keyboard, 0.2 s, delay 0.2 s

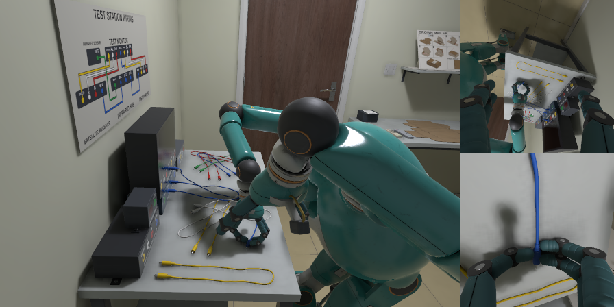R 85 612 736, 7 97 -23, 95 -13 -28, 7, tips 0 -13 128, 12 12 130, -12 11 131. L 70 314 433, -12 90 41, -97 -1 -26, 126, tips 0 75 145, 12 -74 147, -12 -74 147. Base. Camera 613, 1 38 92, 100 -4 0

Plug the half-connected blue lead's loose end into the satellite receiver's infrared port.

R> x3 thumb 0 6 -2 index 0 1 -2 middle 0 -5 -2
